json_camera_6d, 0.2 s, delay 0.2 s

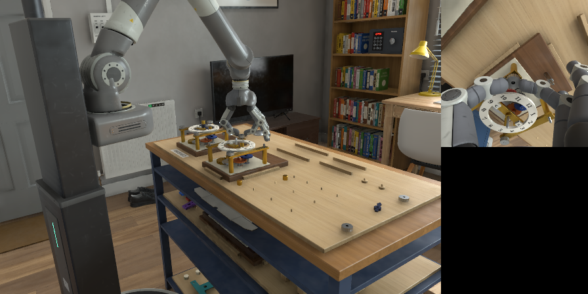R 82 -48 1315, 5 95 29, 98 0 -18, 16, tips 0 -22 158, 30 95 176, 0 17 161, -30 95 176. Base. Camera 461, -5 -95 -30
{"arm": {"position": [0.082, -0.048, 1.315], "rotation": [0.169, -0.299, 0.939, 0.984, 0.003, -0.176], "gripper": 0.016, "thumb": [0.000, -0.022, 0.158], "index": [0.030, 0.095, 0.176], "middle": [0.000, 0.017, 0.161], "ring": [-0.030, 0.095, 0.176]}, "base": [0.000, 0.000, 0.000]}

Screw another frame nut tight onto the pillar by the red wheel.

{"arm": {"position": [0.082, -0.047, 1.315], "rotation": [0.584, -0.268, 0.766, 0.810, 0.130, -0.572], "gripper": 0.001, "thumb": [0.000, -0.005, 0.148], "index": [0.030, 0.096, 0.176], "middle": [0.000, -0.010, 0.142], "ring": [-0.030, 0.096, 0.176]}, "base": [0.000, 0.000, 0.000]}
